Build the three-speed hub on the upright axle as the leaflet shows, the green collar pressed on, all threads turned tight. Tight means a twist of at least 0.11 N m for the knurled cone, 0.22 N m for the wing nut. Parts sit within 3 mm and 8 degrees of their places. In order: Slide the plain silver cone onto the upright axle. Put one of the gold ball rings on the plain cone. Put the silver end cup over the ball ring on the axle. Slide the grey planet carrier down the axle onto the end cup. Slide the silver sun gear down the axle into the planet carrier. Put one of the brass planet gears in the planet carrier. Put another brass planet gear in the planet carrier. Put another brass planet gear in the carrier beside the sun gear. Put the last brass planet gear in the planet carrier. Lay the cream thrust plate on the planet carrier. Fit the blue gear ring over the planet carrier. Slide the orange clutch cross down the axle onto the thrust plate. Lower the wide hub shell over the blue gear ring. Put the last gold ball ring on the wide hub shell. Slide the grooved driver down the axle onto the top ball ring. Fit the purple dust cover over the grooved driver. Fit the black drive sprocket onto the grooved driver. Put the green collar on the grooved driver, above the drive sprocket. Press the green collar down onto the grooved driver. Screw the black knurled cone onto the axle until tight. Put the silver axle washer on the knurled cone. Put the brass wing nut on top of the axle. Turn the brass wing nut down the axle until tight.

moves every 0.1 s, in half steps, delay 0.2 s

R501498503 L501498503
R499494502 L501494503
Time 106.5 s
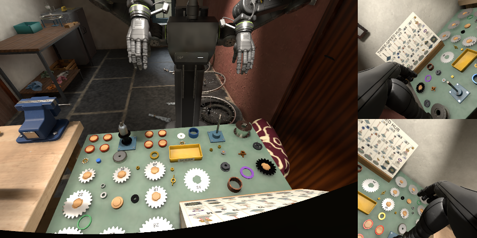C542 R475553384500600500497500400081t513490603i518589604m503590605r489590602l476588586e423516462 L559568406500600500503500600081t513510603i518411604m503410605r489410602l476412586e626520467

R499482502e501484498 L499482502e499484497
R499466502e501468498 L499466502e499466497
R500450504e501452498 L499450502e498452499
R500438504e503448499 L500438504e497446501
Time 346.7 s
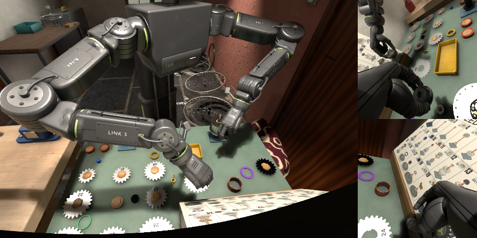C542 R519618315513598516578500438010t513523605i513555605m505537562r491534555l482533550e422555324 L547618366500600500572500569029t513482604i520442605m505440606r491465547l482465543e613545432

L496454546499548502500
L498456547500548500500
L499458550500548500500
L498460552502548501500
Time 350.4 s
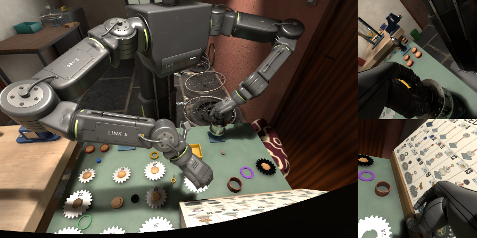C542 R519618315513598516578500438010t513523605i513555605m505537562r491534555l482533550e422555324 L547620387500600500600500503029t513482604i520442605m505440606r491465547l482465543e614548437

hold
Rt499496501i499505501
Rt499486502i499516502
Rt500475501i500526500
Rt501472498i501527497
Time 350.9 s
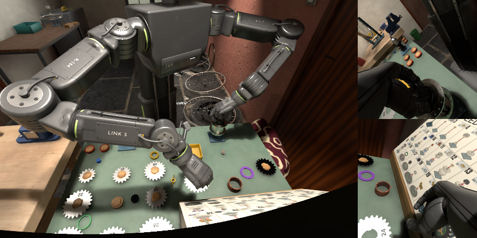C542 R519618315513598516578500438018t512519606i512562607m505537562r491534555l482533550e422555324 L547620387500600500600500503029t513482604i520442605m505440606r491465547l482465543e614548437

Rt501479497
Rt500489497
Ri500503499
hold
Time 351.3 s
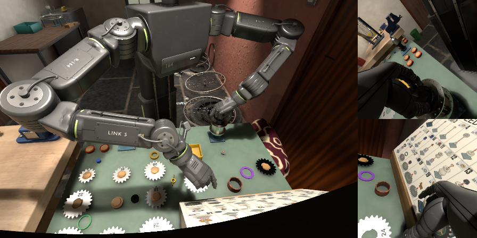C542 R519618315513598516578500438059t513491604i513588604m505537562r491534555l482533550e422555324 L547620387500600500600500503029t513482604i520442605m505440606r491465547l482465543e614548437

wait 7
R502500504t500502501i500498501 Li499507499r500499500l500499500
R519506511500496500500t500509499i500490498 Lt501493499i499503500m500504499
R544514521500494500500t500509499 L499498502t500501500i500500499m500499500r500501500l500501500
R574524531500490500500t500507498i500492496 L499486502i500499500r500501500l500501500e501488498
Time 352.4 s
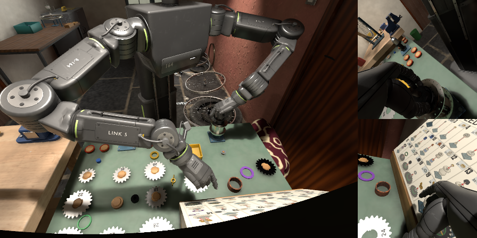C542 R520619315513598516578500438056t512492604i513585605m505537562r491534555l482533550e423556324 L547620387500600500600500503029t513482604i520441606m505440606r492464547l482465543e614548437

R599532541500486500500t500506494i500496494 L502472501t500502500i500498500m500498500e503478502
R614536547500484500500i500497496 L510454499500498500500t500502500i500498500m500497500
R619540550500482500500t500504500i500497499 L519442495500496500500t500504500i500495500m500496500r500500501l501500501
R621540551498482499500t498501499i499500500 L540440486502490501500t500504500i500494500m500495500l501502502
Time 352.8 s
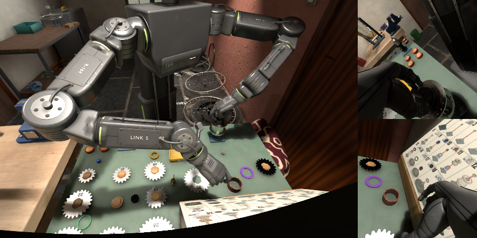C542 R535624321511598517583500444041t513503599i513575598m505537562r491534555l482533550e437562320 L547616386500600500600500503033t513484605i520439606m505438606r492465547l481466543e614545437

R621540551498482499500t499500498e625536508 L562450481506482501500r500501505l501501504
R618542552498484499500t501499498i500501499e625530515 L589474471508476502500r500501503l500501503
R611544548500484500500t501500498 L609496464509470501500r500500502l500500502
R590546540501486498500 L621516459509468501500r500499503l500500501
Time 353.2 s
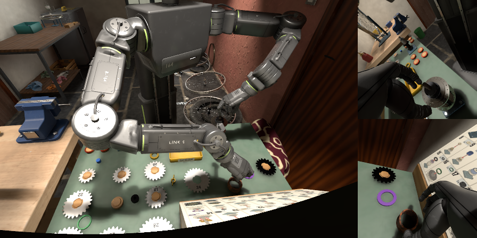C542 R553631328509598518588501452040t511504598i512575598m505537562r491534555l482533550e453568320 L555608384500600502599500510042t513488605i520434606m506433606r492466550l482467546e615542441

R564542530499488497500 L624526458509466501500l500500501e500512504
R534528517 L621536459510466503500l500500501e498518492
R513514510 L614540462508468502500r500500502l500500501e497518482
L595540467506474501500l501500501
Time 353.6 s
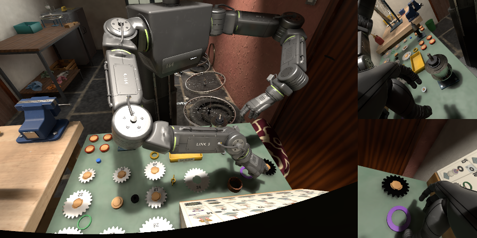C542 R568638335508598519592501460039t513504596i513575598m505537562r491534555l482533550e471572324 L576611376497600508596500529042t513488605i520433606m506433606r492465553l482467547e616543445

R497500501500500500500 L574534476505480499500l501500501
L543522486503486499500r500501501l500500501
Ll500500501
L503502499501498498500l500500501
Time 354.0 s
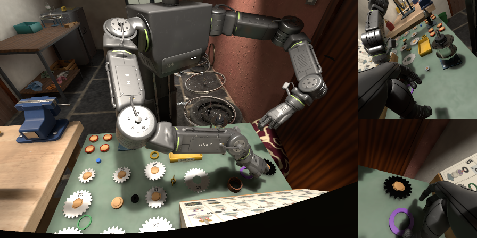C542 R569640335508598519592500460039t512504596i513575598m505537562r491534555l482533550e473573325 L593618371494599512590501544042t513488605i520433606m505433606r492466555l482467549e615547442

hold
hold
hold
hold
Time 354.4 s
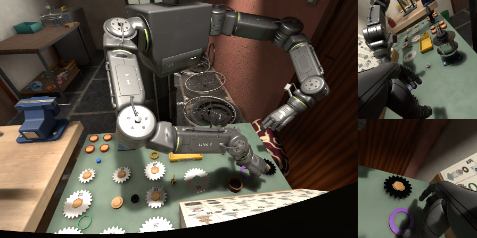C542 R569640335508598519592500460039t512504596i513575598m505537562r491534555l482533550e473573325 L594618370494599512589500545042t513488605i520433606m505433606r492466556l482467550e615547441

hold
R498498499 L496498500
hold
L497498498
R497498501
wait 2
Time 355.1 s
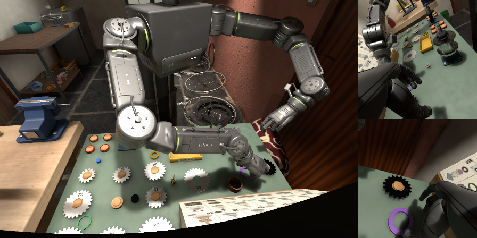C542 R569640335508598519592500460039t512504596i513575598m505537562r491534555l482533550e473573325 L593618370494599512589500545042t513488605i520433606m505433606r492466556l482467550e615547441

R496516507
R496534511
R496546514
R499544513
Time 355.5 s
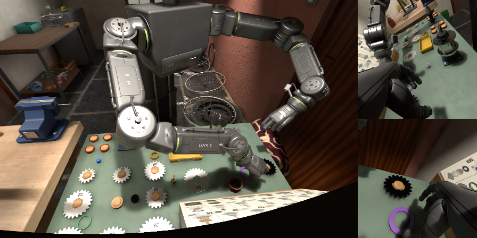C542 R569642336508598519592500460039t512504596i513575598m505537562r491534555l482533550e473575326 L593618370494599512589500545042t513488605i520433606m505433606r492466556l482467550e615547441

R499538509
R499530509t500502498i500497497
R499520506t500505494i500495494
R498512503i500495494
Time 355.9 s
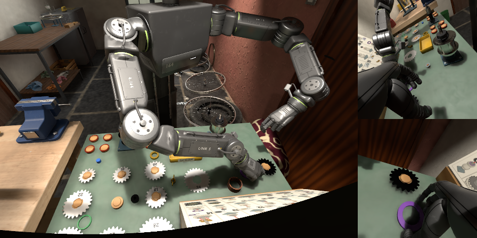C542 R569649337508598519592500460039t512504596i513574597m505537562r491534555l482533550e475579329 L593618370494599512589500545042t513488605i520433606m505433606r492466556l482467550e615547441

Rt500504497i500496497
Rt501505499i501495499
hold
Rt500499500i500499499
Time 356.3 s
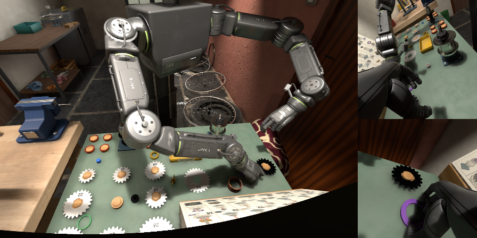C542 R570651338508598519592500460031t513510591i513569592m505537562r491534555l482533550e475580330 L593618370494599512589500545042t513488605i520433606m505433606r492466556l482467550e615547441

Rt499502500i500496499m500500499r500500499l500500499
Rt499504500i500495499m500500497r500500497l501500498
hold
Rm500500497l501501498
R499494502m500500497r500500498l501500498
